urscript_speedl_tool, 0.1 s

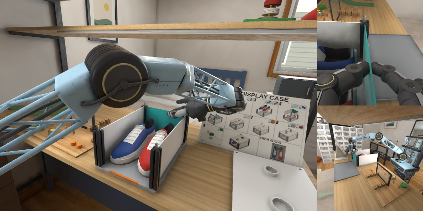R 82 273 728, -76 42 50, 53 -4 84, 0, tips 0 -11 174, 30 100 175, 0 8 177, -30 95 176. Base. Camera 421, 2 31 95, 100 -6 0

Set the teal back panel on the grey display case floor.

speedl(in_tool([0.000, 0.000, 0.000, 0.00, 0.00, 0.00]), a=5)
rq_move(255)
set_thumb([0.000, -0.009, -0.005])
set_index([0.000, 0.000, 0.000])
set_middle([0.000, 0.012, -0.004])
set_ring([0.000, 0.000, 0.000])
set_base([0.000, 0.000, 0.00])
